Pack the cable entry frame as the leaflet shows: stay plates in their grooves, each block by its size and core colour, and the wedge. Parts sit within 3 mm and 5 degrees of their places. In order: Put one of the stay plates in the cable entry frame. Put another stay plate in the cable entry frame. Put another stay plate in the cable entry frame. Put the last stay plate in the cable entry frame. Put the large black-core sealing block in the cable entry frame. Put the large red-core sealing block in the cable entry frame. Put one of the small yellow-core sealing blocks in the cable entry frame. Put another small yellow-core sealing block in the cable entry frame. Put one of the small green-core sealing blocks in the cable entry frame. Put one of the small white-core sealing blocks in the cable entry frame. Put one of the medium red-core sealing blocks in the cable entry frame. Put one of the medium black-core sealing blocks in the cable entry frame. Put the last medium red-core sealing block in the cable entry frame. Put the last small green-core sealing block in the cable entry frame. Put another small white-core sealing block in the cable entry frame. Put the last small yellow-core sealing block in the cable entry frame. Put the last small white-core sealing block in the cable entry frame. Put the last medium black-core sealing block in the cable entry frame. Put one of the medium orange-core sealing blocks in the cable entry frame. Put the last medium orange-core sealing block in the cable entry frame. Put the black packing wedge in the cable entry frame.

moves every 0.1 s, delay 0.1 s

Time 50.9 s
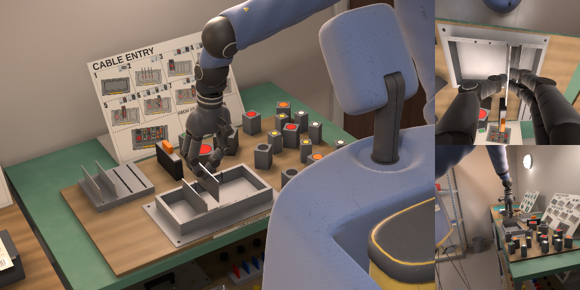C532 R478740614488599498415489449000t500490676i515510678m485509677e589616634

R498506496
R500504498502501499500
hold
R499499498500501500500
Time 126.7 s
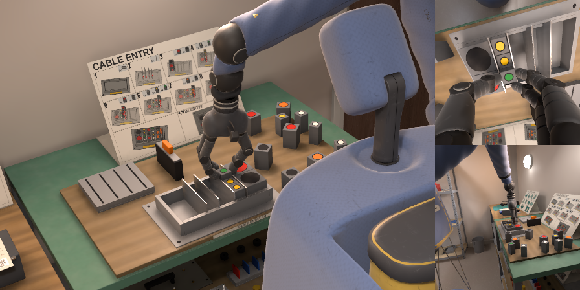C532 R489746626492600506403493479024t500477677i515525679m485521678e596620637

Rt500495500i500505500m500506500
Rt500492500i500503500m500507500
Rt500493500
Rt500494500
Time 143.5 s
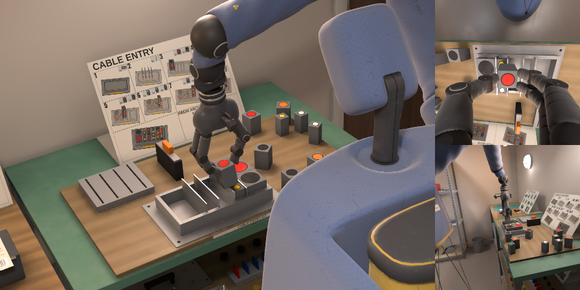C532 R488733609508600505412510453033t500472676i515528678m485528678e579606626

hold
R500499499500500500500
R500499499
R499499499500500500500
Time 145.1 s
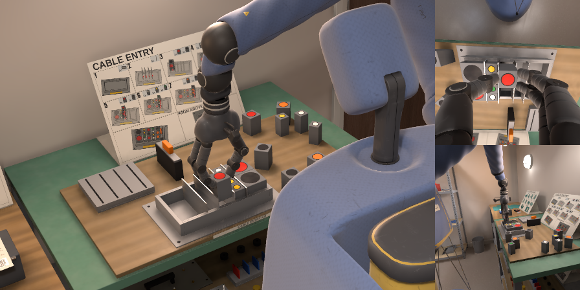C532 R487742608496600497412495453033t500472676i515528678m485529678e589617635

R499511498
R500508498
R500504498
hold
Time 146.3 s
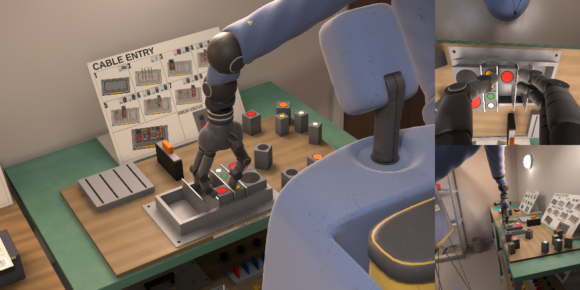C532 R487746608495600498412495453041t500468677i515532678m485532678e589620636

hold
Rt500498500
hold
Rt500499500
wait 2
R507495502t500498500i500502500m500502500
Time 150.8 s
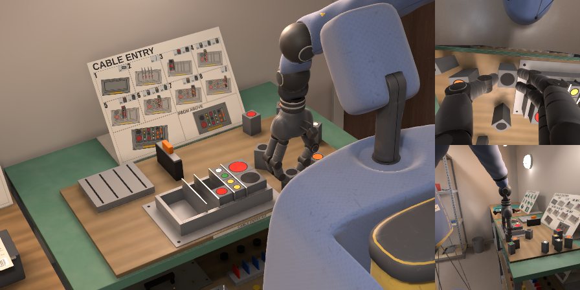C532 R531751626497600498414497449033t500471676i515528678m485527678e634625637

R498482498e505492495
R493472497e499484492
R484465496501500499500e491479492
R473465494501500498500e475478493
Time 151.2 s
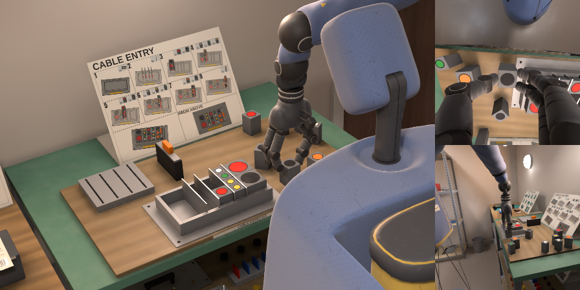C532 R528741625497600499414497449033t500471676i515528678m485527678e632618634

R463472492501500497500e461479495
R456480491502500497500e451482497
R453488490502500497500e446488499
R452494490502500497500e443493499
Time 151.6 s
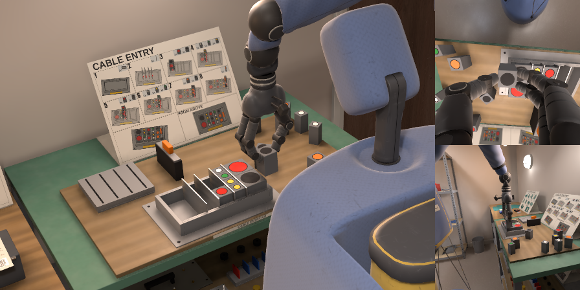C532 R507732621503600502414503449033t500471676i515528678m485527678e611610631

R452498490502500497500e443496498
R452499490502500497500e444498496
R453499490502500498500e446499494
R459500491501500498500e455501494
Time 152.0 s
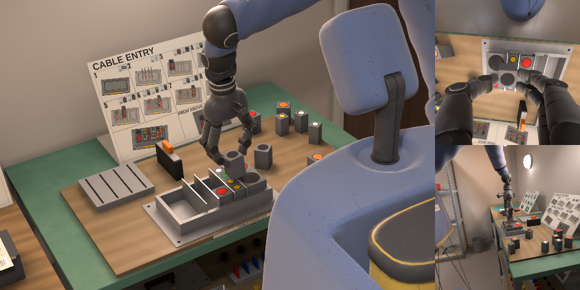C532 R489732618507600504414508450033t500471676i515528678m485527678e586608628

R470502493501500499500e466503495
R482502496
R492500498501500500500
hold
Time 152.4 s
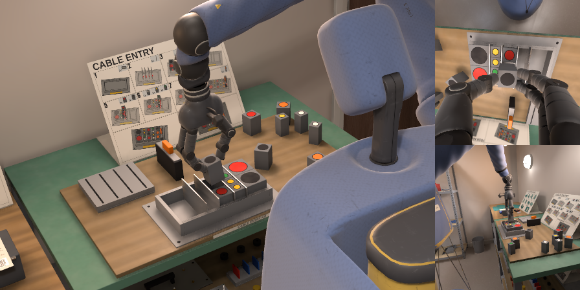C532 R480733616509600505414510450033t500471676i515528678m485527678e575608626

hold
hold
R500502499500500501500
R500505500500500502500
R500505500
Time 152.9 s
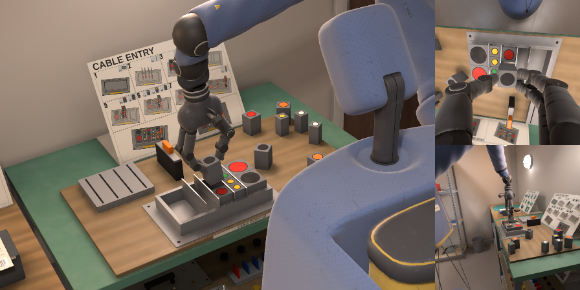C532 R480734616507600505414508450033t500471676i515528678m485527678e576609627

R499503499
R497502497
R497501497
R500502498499500503500
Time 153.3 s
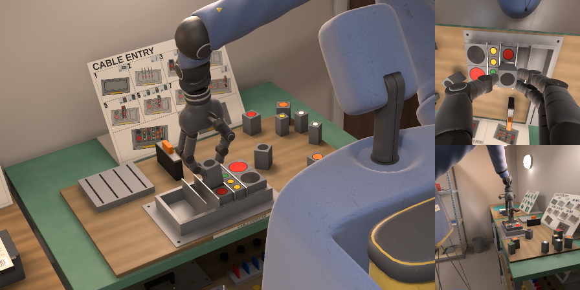C532 R480736616507600505414508450033t500471676i515528678m485527678e575610628

R503505500497500506500
R506509502496500508500
R505512503496500507500
R503514500497500504500e514515511
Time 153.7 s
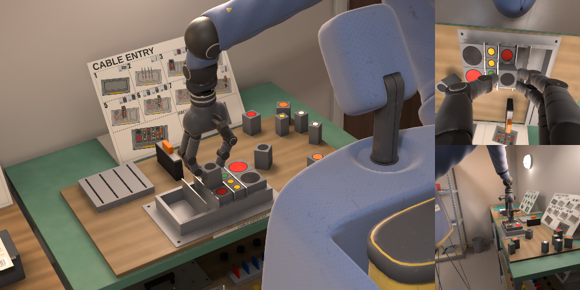C532 R482740617497600499414497450033t500471676i515527678m485527678e586617634

R500514497
R499512496
R500509497
R501504498
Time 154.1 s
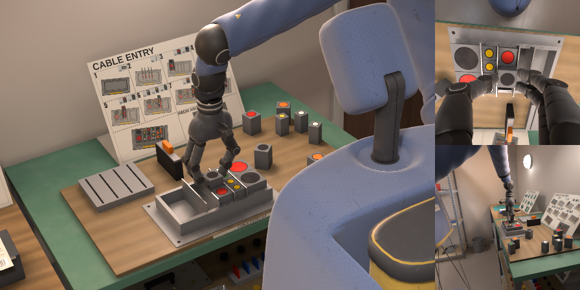C532 R482746616496600498414496450033t500471676i515527678m485527678e586620636

hold
R500499499
hold
hold
hold
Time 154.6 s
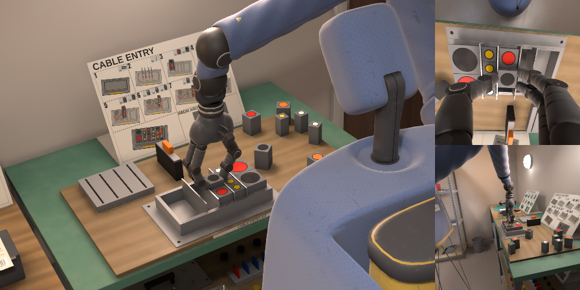C532 R482746617496600498414496450034t500471676i515528678m485527678e586621636

Rt500512496i500490497m500491497
Rt500499500i500499500m500499500
Rt500499500i500501500m500501500
Rt500498500i500503500m500503500
Rt500498500i500504500m500504500
Rt500496500i500505500m500505500
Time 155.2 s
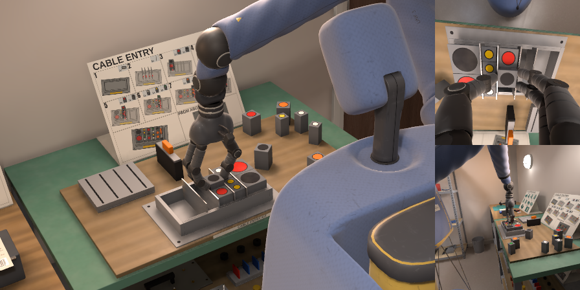C532 R482746617496600498414496450039t500469676i515530678m485530678e586620636

hold
hold
hold
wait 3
R502495508501499500500t500498500i500501500m500502500
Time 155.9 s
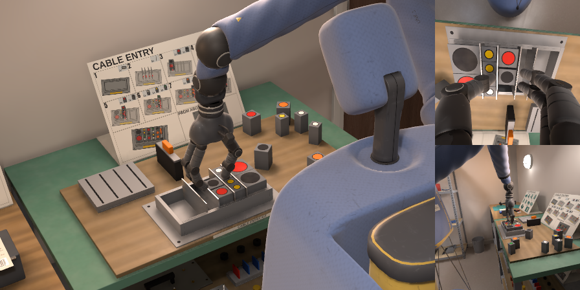C532 R482746617496600498414496450047t500465676i515534678m485534678e586620636

R506491519
R511492532500499500500i500501500m500501500e518499501
R514495542500499500500e520501502
R515496547500498500500e518503503
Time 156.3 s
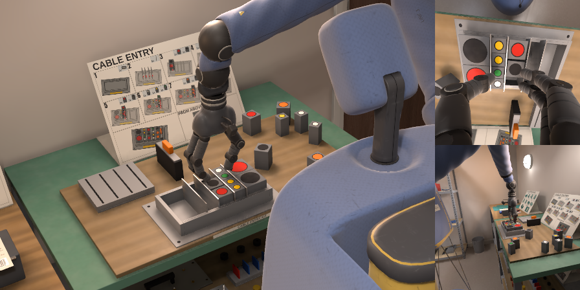C532 R486744630496600498415496448050t500463676i515535678m485535678e593620636

R515497549500498500500e516504504
R515498549501498500500e513504503
R516499548501498500500e510505503
R516498548501498499500e508505503
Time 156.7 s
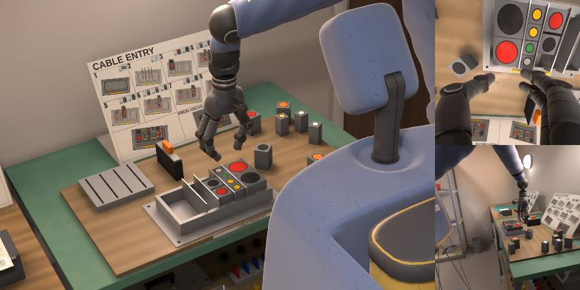C532 R492744649496600498416495446050t500463676i515535678m485535678e599621638

R516498549501498499500e505505503
R515499549501498500500e503505502
R516499549501498500500
R516498549501498500500
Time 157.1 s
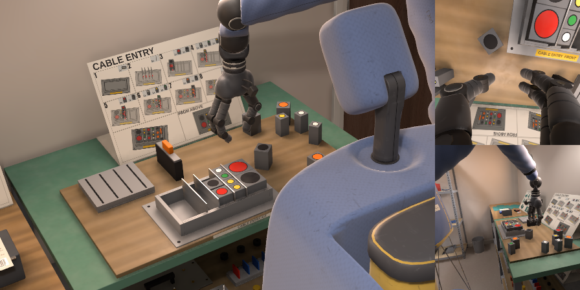C532 R499744672496600497418495443050t500463676i515535678m485535678e601622638

R515498548501498500500
R515499547501498499500e495518509
R514499545501498499500e494519509
R512501536
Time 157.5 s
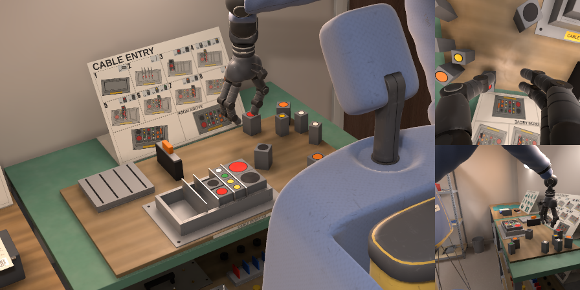C532 R506744696497600497420495440050t500463676i515535678m485535678e600628641

R508502525502499500500
R503500511502499500500
R501499502
hold
